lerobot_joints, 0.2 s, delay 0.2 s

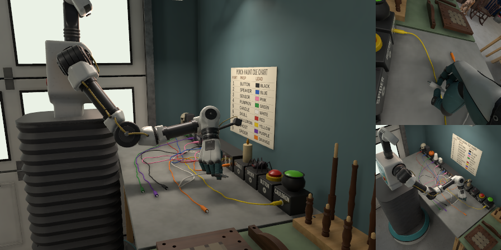R joints 30 17 73 -17 -104 113, 486 -460 44, 22 2 -98, -51 -85 -13, 1, tips 18 34 106, 19 55 109, 6 45 63, -10 42 56, -22 42 51. Torso joints 327. Base. Camera 108 -1334 419, 28 94 -19, 96 -29 -2
{"j1.pos": 29.6, "j2.pos": 17.0, "j3.pos": 73.2, "j4.pos": -16.5, "j5.pos": -104.2, "j6.pos": 112.8, "grip.pos": 1, "thumb_x.pos": 18.2, "thumb_y.pos": 33.8, "thumb_z.pos": 106.5, "index_x.pos": 19.3, "index_y.pos": 55.2, "index_z.pos": 108.7, "middle_x.pos": 6.2, "middle_y.pos": 44.8, "middle_z.pos": 62.6, "ring_x.pos": -10.0, "ring_y.pos": 42.3, "ring_z.pos": 56.0, "little_x.pos": -21.8, "little_y.pos": 41.5, "little_z.pos": 50.8, "t1.pos": 327.0, "forward.pos": 0.0, "left.pos": 0.0, "turn_left.pos": 0.0}

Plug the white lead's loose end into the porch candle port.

{"j1.pos": 24.5, "j2.pos": 13.6, "j3.pos": 82.0, "j4.pos": -16.0, "j5.pos": -98.6, "j6.pos": 100.8, "grip.pos": 0, "thumb_x.pos": 19.3, "thumb_y.pos": 36.4, "thumb_z.pos": 104.9, "index_x.pos": 20.2, "index_y.pos": 48.7, "index_z.pos": 105.1, "middle_x.pos": 6.2, "middle_y.pos": 44.5, "middle_z.pos": 62.4, "ring_x.pos": -10.1, "ring_y.pos": 42.5, "ring_z.pos": 55.8, "little_x.pos": -21.3, "little_y.pos": 41.2, "little_z.pos": 51.2, "t1.pos": 327.0, "forward.pos": 0.0, "left.pos": 0.1, "turn_left.pos": 0.0}
